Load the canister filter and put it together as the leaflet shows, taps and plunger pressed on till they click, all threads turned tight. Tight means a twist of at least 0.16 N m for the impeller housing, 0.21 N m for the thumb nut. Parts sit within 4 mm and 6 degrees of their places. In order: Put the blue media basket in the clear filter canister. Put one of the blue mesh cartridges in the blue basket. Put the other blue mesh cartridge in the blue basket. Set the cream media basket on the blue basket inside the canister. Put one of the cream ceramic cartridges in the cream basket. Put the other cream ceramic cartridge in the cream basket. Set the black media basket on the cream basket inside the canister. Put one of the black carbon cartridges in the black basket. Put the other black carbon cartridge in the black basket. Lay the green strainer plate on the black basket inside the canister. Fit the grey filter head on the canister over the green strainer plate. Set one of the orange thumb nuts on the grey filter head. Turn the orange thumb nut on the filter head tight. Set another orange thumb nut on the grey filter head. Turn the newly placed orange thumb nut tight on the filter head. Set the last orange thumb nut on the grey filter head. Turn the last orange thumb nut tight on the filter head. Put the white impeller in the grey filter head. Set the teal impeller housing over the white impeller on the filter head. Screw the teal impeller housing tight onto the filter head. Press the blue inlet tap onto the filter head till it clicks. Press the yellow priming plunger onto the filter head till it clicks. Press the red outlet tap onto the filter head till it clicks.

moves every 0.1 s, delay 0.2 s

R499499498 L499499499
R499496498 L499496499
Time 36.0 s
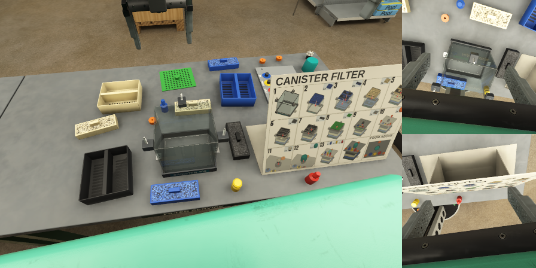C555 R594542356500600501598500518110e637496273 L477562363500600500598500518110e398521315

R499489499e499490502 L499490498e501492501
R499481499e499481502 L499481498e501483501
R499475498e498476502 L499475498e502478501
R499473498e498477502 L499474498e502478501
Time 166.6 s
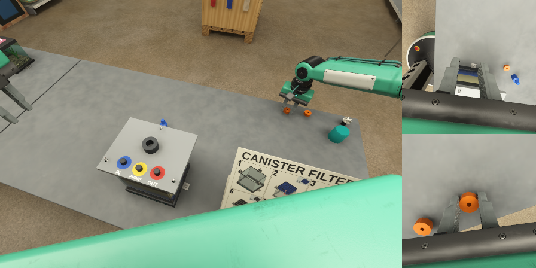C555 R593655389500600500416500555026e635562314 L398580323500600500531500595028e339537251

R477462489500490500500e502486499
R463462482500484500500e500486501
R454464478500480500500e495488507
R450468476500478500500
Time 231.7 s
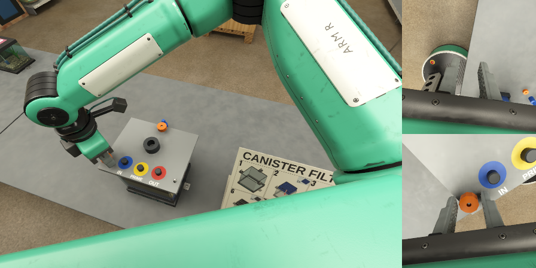C555 R437610310500600500575500434035e520522337 L359580298500600500531500595028e338552212

R501499499500444500500e500513504
R502499499499443500500
R502499499499444500500
R501499499500443500500e500512503
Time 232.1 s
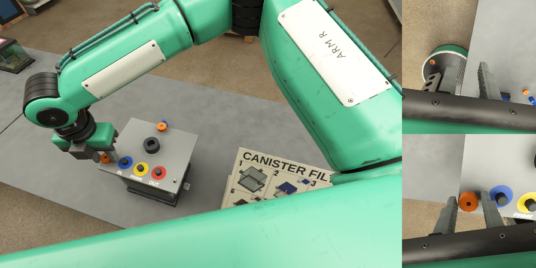C555 R437610310500600500599500510035e521528339 L359580298500600500531500595028e338552212

R501499499500443500500
R501499499500443500500e500510502
R501500499500443500500
R501499499500443500500e500509502
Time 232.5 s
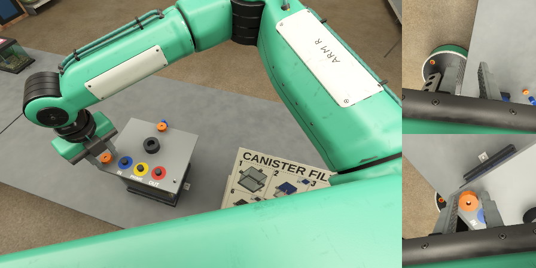C555 R437610310500600500559500581035e522533341 L359580298500600500531500595028e338552212

R501499499499444500500
R501499499499443500500e499508501
R502500499500444500500
R501499499500443501500
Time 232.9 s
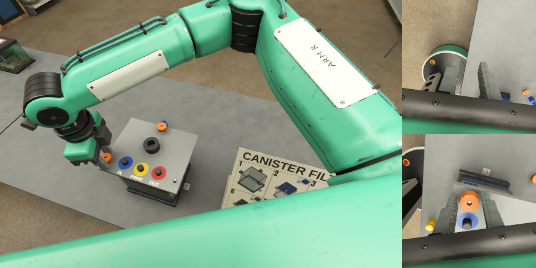C555 R437610310500600499479501598035e522537342 L359580298500600500531500595028e338552212

R501499499500444501500e500507501
R501499500500444500500
R501499499500443500500
R501499499500443500500e500507501
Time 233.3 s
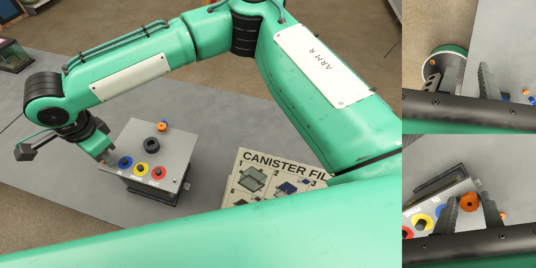C555 R437609310500600500414500550035e523540343 L359580298500600500531500595028e338552212

R502499499500444500500
R502499499500443500500e499504500
R501500499499443500500
R501499499499444500500e499504500
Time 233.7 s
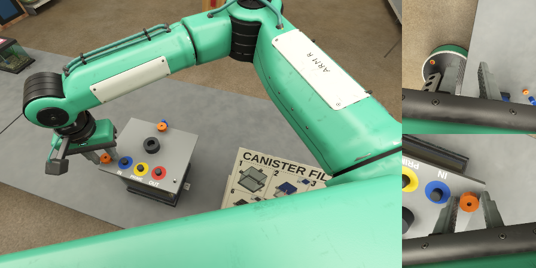C555 R437610310500600500405500469035e523543343 L359580298500600500531500595028e338552212

R501499499500444501500
R501499499500443501500
R501500499500443500500e499505500
R501499500500447500500
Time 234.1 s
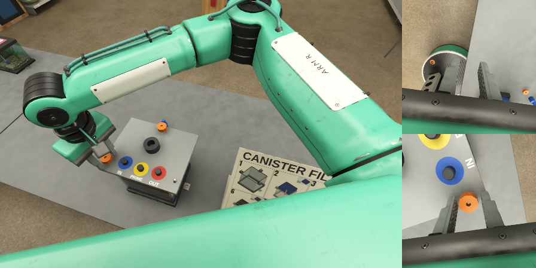C555 R437610310500600500459500409035e523544344 L359580298500600500531500595028e338552212

R501499499500467500500
hold
hold
hold
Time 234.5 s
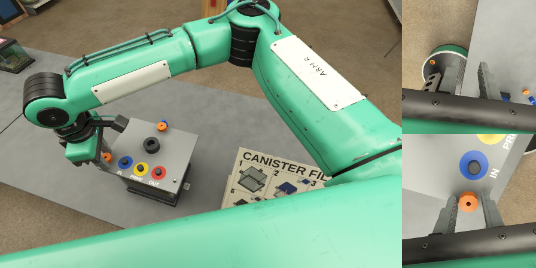C555 R437610310500600500519500402035e523546344 L359580298500600500531500595028e338552212

R501499499500501500483
R501499500500506500500
R502499499500525500500e500499500
R502499498500544500500
R502499498500554500500e498497499
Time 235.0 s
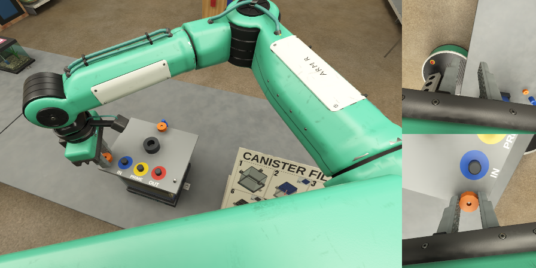C555 R437610310500600500516500401027e523546344 L359580298500600500531500595028e338552212

R502499498500557500500
R502499498500557500500e499494499
R502499498501557500500
R502499498501556500500
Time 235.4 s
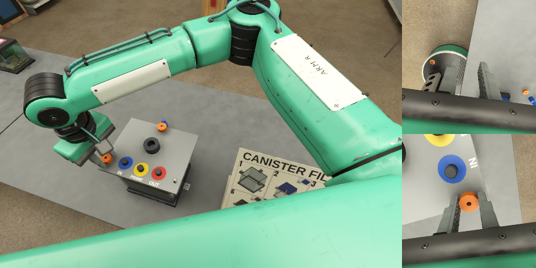C555 R437610310500600500446500416027e523545343 L359581298500600500531500595028e338552211

R502499498501557500500e499495499
R502499498500557500500
R502499498500558499500e497494498
R502499498500557499500
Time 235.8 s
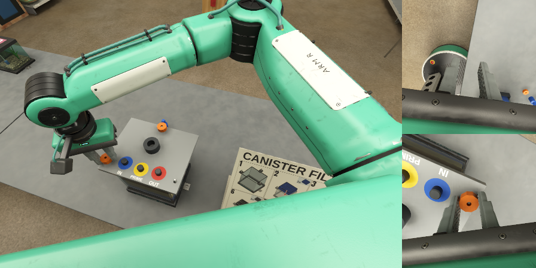C555 R437610310499600500402499483027e523543343 L359580298500600500531500595028e338552211

R502499498500557499500
R502499499500556499500e497494498
R502499499500556499500
R502499499500556499500e496492497
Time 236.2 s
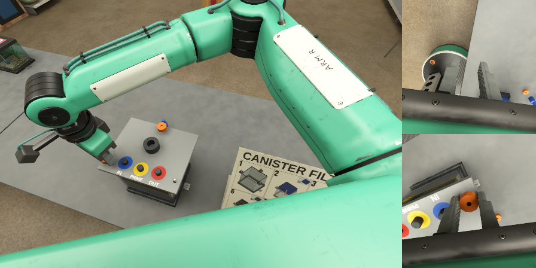C555 R437610310499600500422500562027e523540343 L359580298500600500531500595028e338552212

R502499499500557499500
R502499499500557499500
R502499499500557499500e496492497
R502499499500556499500
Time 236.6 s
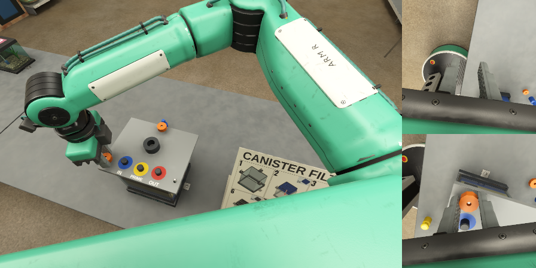C555 R437610310499600500493500600027e522537342 L359580298500600500531500595028e338552212

R502499499501557499500
R502499499501557499500e496490496
R502499499501557500500
R502499499501556500500e496488495
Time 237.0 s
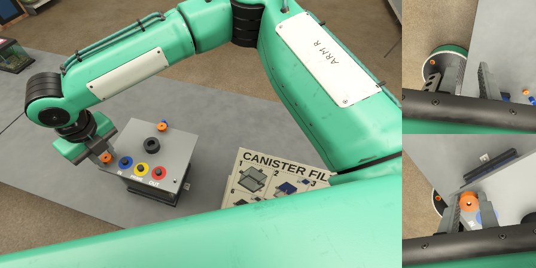C555 R437610310500600500569500572027e522534342 L359581298500600500531500595028e338552212

R502499499501555499500
R502499499501556499500e495487494
R502499499501556499500
R502499499501557499500e494486493
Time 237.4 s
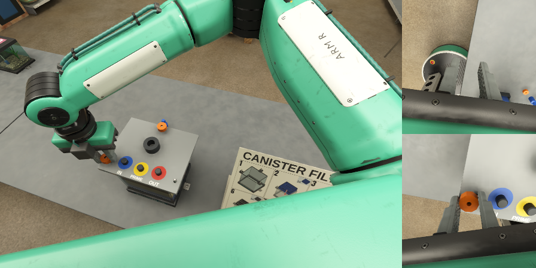C555 R437610310499600500600501497027e521528340 L359580298500600500531500595028e338552212

R502499499500553499500
R502499500500533499500
R502499500500512499500
hold
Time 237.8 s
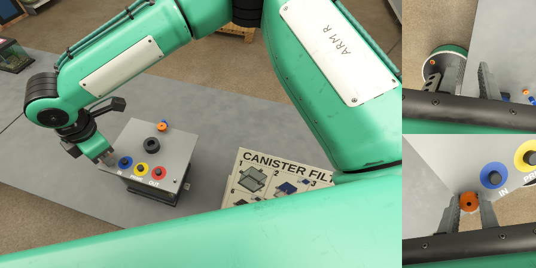C555 R437610310499600500566500425027e520523338 L359580298500600500531500595028e338552212

hold
R502499499500499499510
R502499499500495499508
R502499499500478500500e500506502
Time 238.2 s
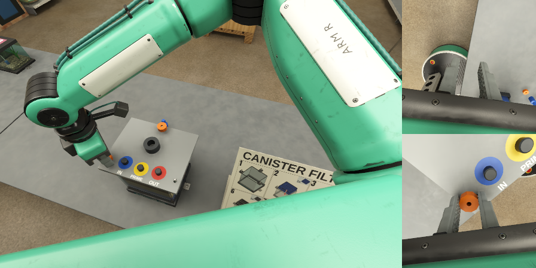C555 R437610310499600500558500418027e520522337 L359580298500600500531500595028e338552212

R501499499500459500500
R501500499499450500500e501514505
R501500499499448500500
R501499500500447500500
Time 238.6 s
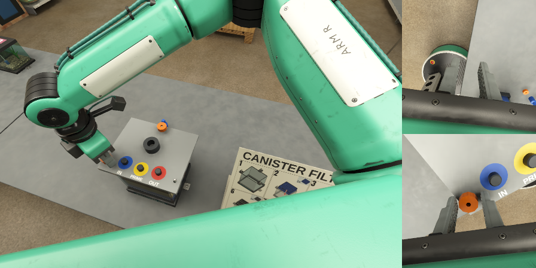C555 R437610310500600500580500441035e520524338 L359580298500600500531500595028e338552212

R502499499500447500500e501512504
R501499499500448500500
R501499499500447500500
R501499499499447500500e500510502
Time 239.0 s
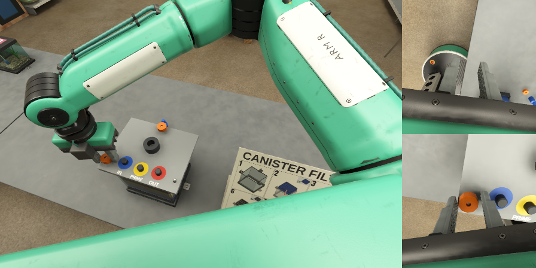C555 R437610310500600500599500514035e521530340 L359580298500600500531500595028e338552212

R501499499499447500500
R501499499500446500500
R501499499500446500500e500509502
R501499499500447500500
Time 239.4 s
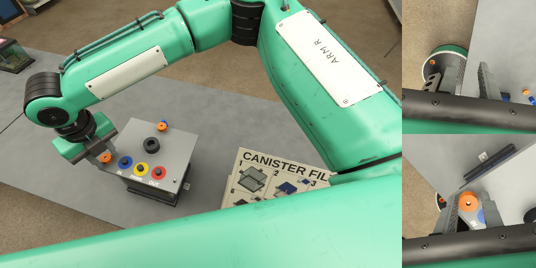C555 R437610310500600500560500580035e522534341 L359580298500600500531500595028e338552212

R501499499500447501500
R502500499500447500500e500507501
R502500499500451500500
R501499499500469500500
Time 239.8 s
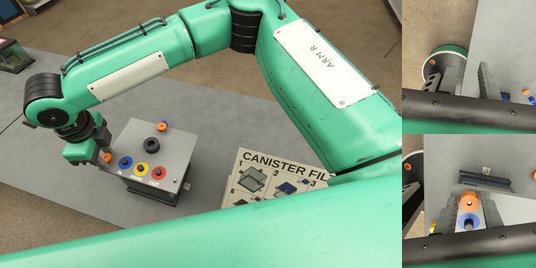C555 R437610310500600500486500599035e522538343 L359581298500600500531500595028e338552212

hold
hold
hold
R501499499500501500483
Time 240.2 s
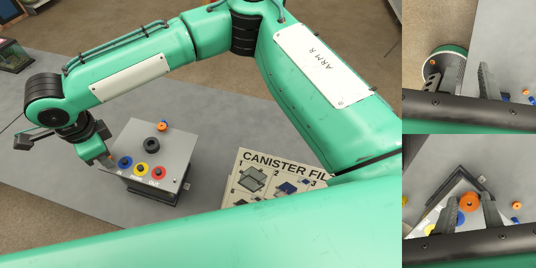C555 R437610310500600500442500581035e522539343 L359580298500600500531500595028e338552212

R501499499500505500500
R501499499500523500500
R502499499500541500500e497495498
R502499499500550500500
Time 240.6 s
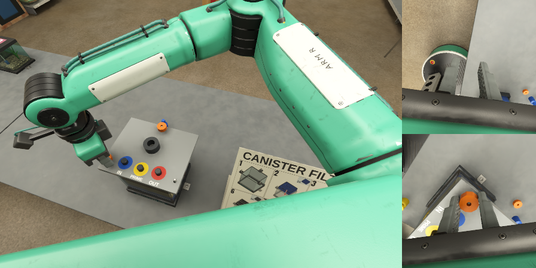C555 R437610310500600500448500585027e522539343 L359580298500600500531500595028e338552212

R502499499500551500500e498493498
R502499499500551500500
R502499499501551500500e497492497
R502499499501552500500
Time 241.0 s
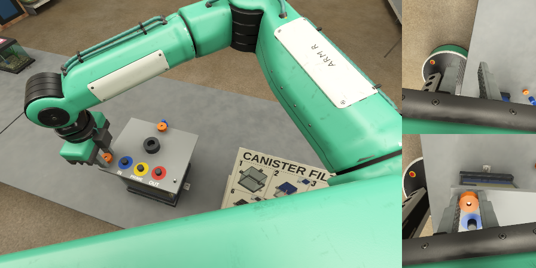C555 R437610310500600500517500599027e522537342 L359580298500600500531500595028e338552212

R502499499501550500500e497491497
R502499499501542500500
R502499499501532499500
R502499499501527499500
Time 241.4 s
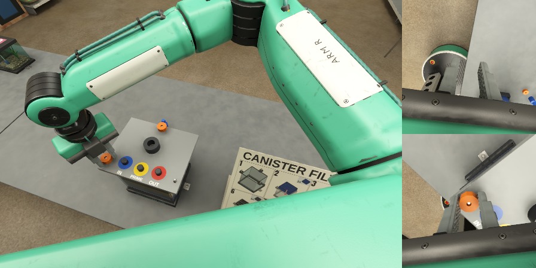C555 R437610310499600499579501561027e522533341 L359580298500600500531500595028e338553212

R502499499501527499500e497493497
R502499499501527499500
R502499499501527499500
R502499499500528499500
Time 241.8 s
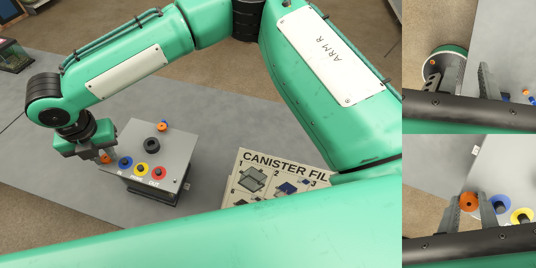C555 R437610310499600500597501524027e522531341 L359580298500600500531500595028e338552212

R502499499500526500500e497494497
R502499500501520500500
R502499500501514500500
R502499500500510500500
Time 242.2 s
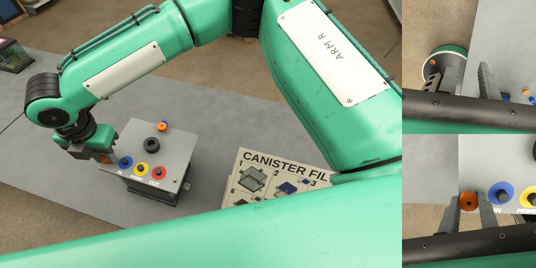C555 R437610309499600500599501486026e521529340 L359580298500600500531500595028e338552212

R502499500500509500504
R501499499500500500500
hold
hold
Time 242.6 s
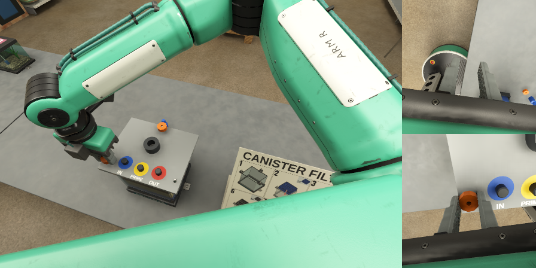C555 R437610309499600500596501473025e521527339 L359580298500600500531500595028e338552212

hold
hold
R502499499500503500500
R502499499500507500500
R502499499500506500500
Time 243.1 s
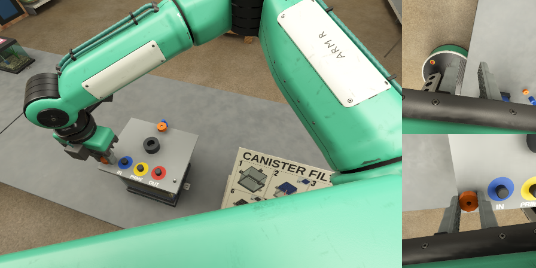C555 R437610309499600500597500475025e521528339 L359580298500600500531500595028e338552212

hold
R502499499500502500500
hold
hold
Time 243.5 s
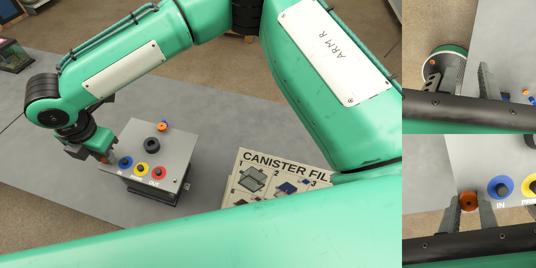C555 R437610309499600500595501470025e521527339 L359580298500600500531500595028e338552212

R502499499500501500513
hold
hold
hold
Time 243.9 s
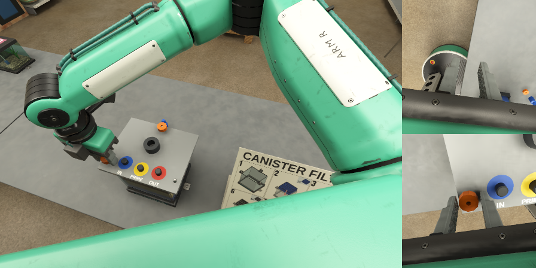C555 R437610309499600500595500469038e521527339 L359580298500600500531500595028e338552212

hold
hold
R500484500500500500508
R498470501500497500500
R490472507500486500500
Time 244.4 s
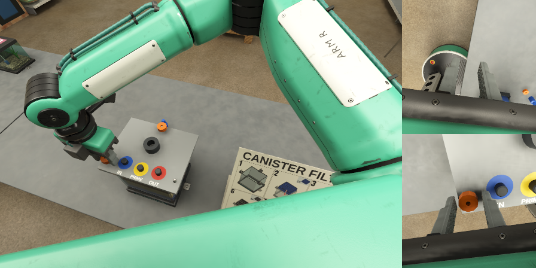C555 R437610309500600500595500469039e521527339 L359580298500600500531500595028e338552212

R481482515500473500500e489504496
R474494521500462500500e484513496
R472502524500455500500e480520496
R474507525500452500500e482524497
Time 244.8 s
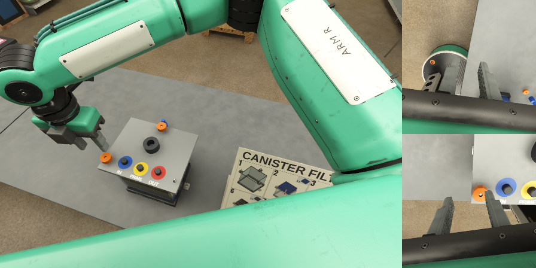C555 R431599314500600500600500496046e519525339 L359580298500600500531500595028e337552212

R479509525500453501500e483523497
R483511525500452501500e486523497
R486513524500452500500e487522496
R489514524500452500500e488520496
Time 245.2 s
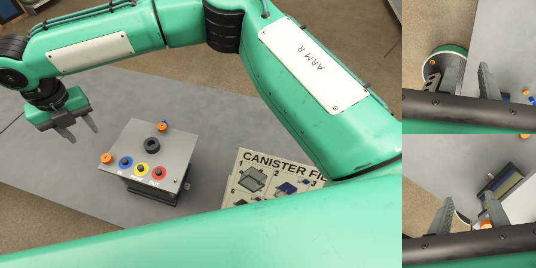C555 R420603325500600499579500561046e513534337 L359580298500600500531500595028e338552212

R492515523500452501500e491517497
R497516523501452501500
R501516522501453501500
R505516522500452500500
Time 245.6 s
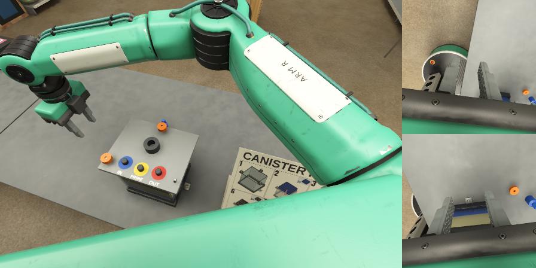C555 R416610336500600499521501598046e508542336 L359580298500600500531500595028e338552212

R508517521500453500500e501514502
R511518521500453500500e506511503
R515519520500453501500e509513506 Le500502502
R519520520500452501500e514515508 Le500500501
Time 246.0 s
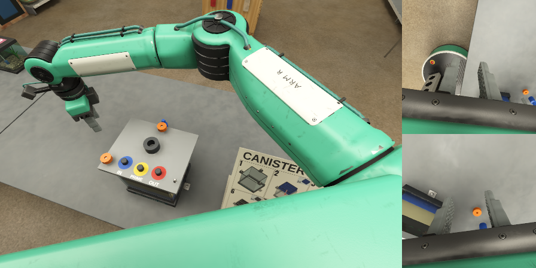C555 R418617346501600500453500588046e509549337 L359580298500600500531500595028e338552212

R523520520500452500500e516515509 Le500497501
R527522519500452500500e519514509
R530524518500453500500e522515510
R534526518500453500500e526515510
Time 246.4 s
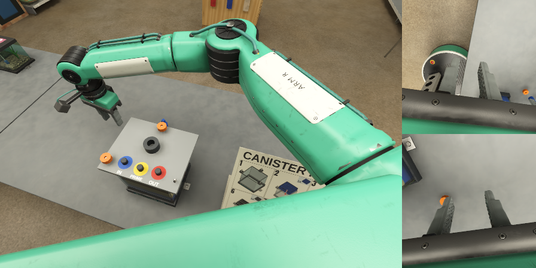C555 R426626355500600500407500536046e516554341 L359580298500600500531500595028e338552212

R535527517500455500500e527515509
R530525514500464501500e523513507
R523524508500475500500
R512513504500486500500
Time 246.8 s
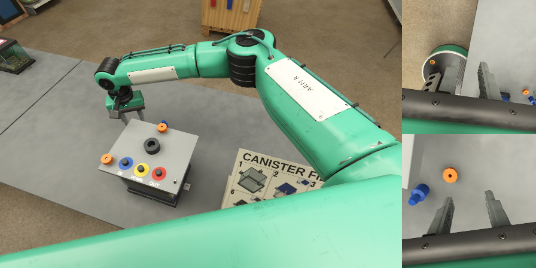C555 R440639362500600500405500470046e527561345 L359581298500600500531500595028e338553211

R504504500
hold
hold
R506502491
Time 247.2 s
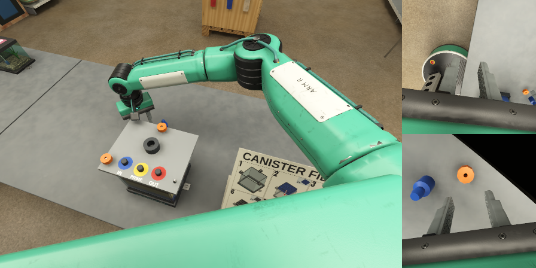C555 R444644364500600500411500454046e532564346 L359581298500600500531500595028e338552211

R511507483
R511515484
R506520490
R503522495
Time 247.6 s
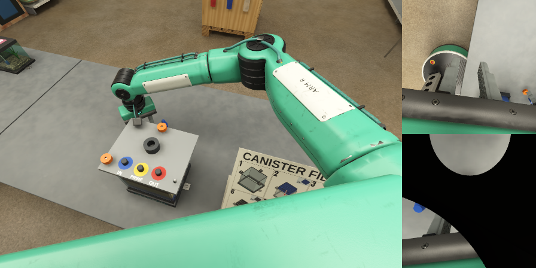C555 R446646360500600501411500454046e534565347 L359581298500600500531500595028e338552211

R501519498e494510497
R501511499
hold
hold
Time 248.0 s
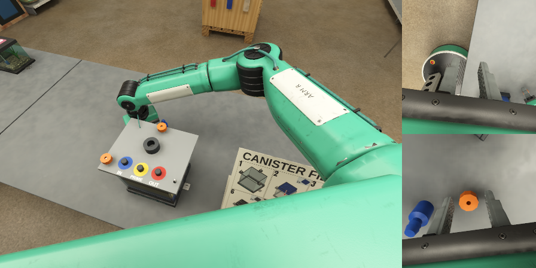C555 R447655358500600500411500454046e535569346 L359581298500600500531500595028e338552211

hold
R501499499500500500472
hold
hold
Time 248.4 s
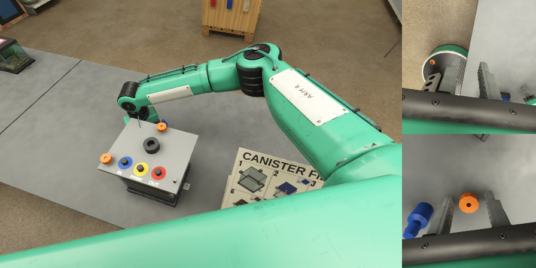C555 R447655358500600500411500454044e534570346 L359580298500600500531500595028e337552211

hold
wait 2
R497483507500500500504
R494465513500499500500
R495448512500497500500
